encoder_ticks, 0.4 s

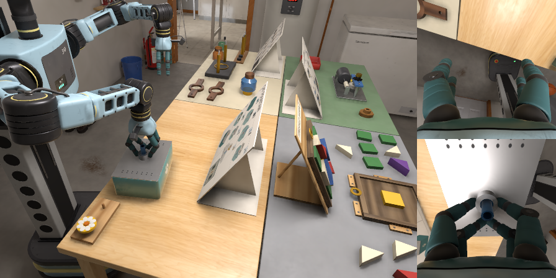R joints 107 52 -112 119 -84 77 72, 410 -179 106, -1 2 -100, -99 14 1, 28, tips 19 -22 130, 19 22 131, -19 5 127, -19 -5 127. L joints 110 61 -96 109 -77 98 -41, 442 254 229, 0 0 -100, 0 -100 0, 112, tips 19 66 131, 19 -66 131, -19 -66 131, -19 66 131. Torso joints 620. Base. Camera 582 -921 697, 4 81 -59, 100 -3 3
3263,2644,769,3400,1088,2919,2864,28,19,-22,130,19,22,131,-19,5,127,-19,-5,127,3302,2738,961,3285,1175,3165,1577,112,19,66,131,19,-66,131,-19,-66,131,-19,66,131,620,0,0,2048

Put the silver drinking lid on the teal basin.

3286,2654,783,3405,1113,2944,2857,45,19,-35,131,19,35,131,-19,21,129,-19,-22,129,3302,2738,961,3286,1175,3165,1578,112,19,66,131,19,-66,131,-19,-66,131,-19,66,131,620,0,0,2048
